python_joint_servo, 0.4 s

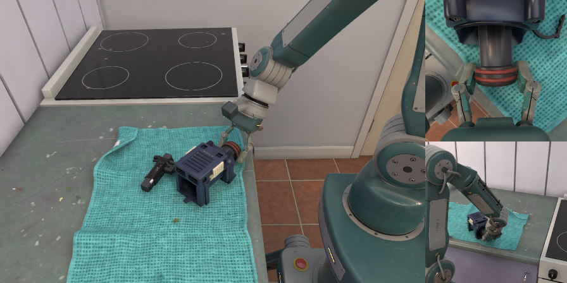R joints 29 2 142 56 40 49, 355 -65 29, 40 38 -84, 81 -57 12, 42. Camera 358 453 507, 5 -76 -65, -100 -5 -3
arm.servo_j([0.507, 0.035, 2.479, 0.969, 0.690, 0.852])
arm.gripper.move(0.042)

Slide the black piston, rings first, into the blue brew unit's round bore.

arm.servo_j([0.491, 0.046, 2.470, 0.977, 0.697, 0.859])
arm.gripper.move(0.030)
